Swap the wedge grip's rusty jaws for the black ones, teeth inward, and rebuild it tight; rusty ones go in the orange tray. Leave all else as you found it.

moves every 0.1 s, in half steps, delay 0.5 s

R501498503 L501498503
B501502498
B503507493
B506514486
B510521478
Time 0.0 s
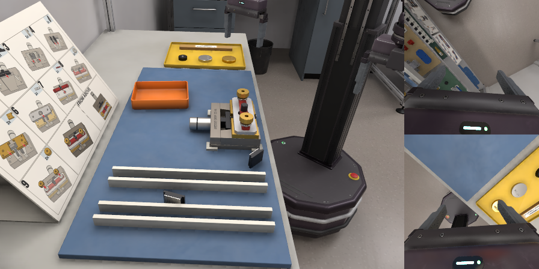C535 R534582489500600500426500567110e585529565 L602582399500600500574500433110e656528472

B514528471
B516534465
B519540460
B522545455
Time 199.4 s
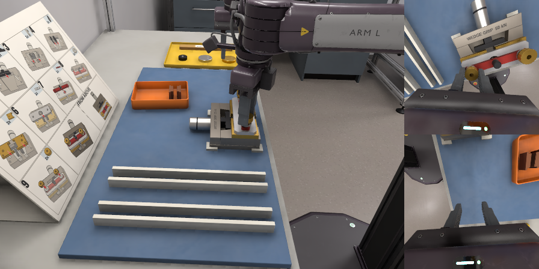C535 R525584460500600500400500505042e612529457 L527591391500600500555500584027e595528349

hold
hold
L502498501500500500500
hold
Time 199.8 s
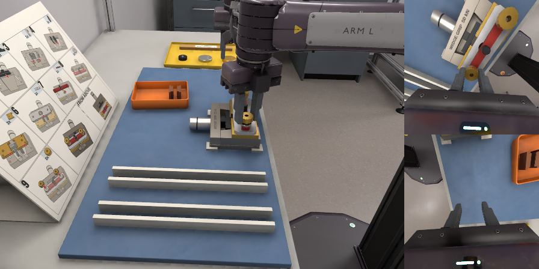C535 R524584461500600500400500505042e612529457 L527591391500600500594500535027e593527348

hold
hold
hold
L503500499500480500500
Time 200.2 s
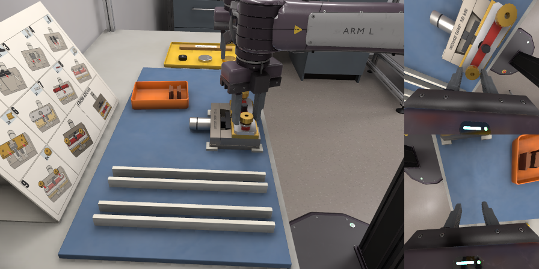C535 R524584460500600500400500505042e612529457 L527591391500600500594500534038e592527348

L503500499500454500500
L503498499502424501500
L503498499501398503500
L504498502500388500500
L503498499500386500500
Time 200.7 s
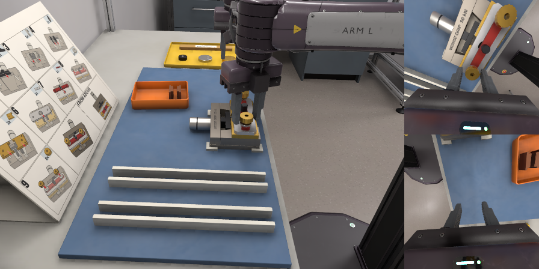C535 R524584460500600500400500505042e612529457 L527591391500600500594500534038e592527348

L501498498499386502500
L501500498499386502500
L502498501500386500500
L503498499500386500500
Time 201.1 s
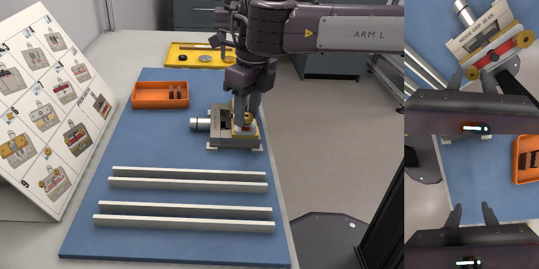C535 R524584460500600500400500505042e612529457 L527591391500600500552500585038e600529350

L503498499500386500500
L501500498500386500500
L502500501499386502500
L502498501499386502500
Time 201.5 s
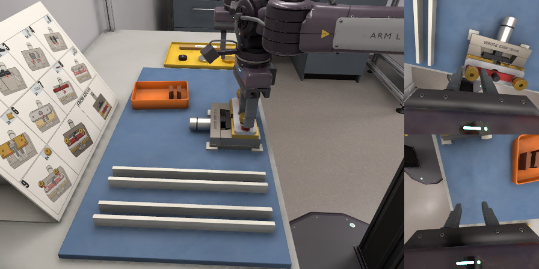C535 R524584460500600500400500505042e612529457 L527591391500600500477500597038e604529350

L503498499500386500500
L503500499500386500500
L503500499500386500500
L501498498500386500500
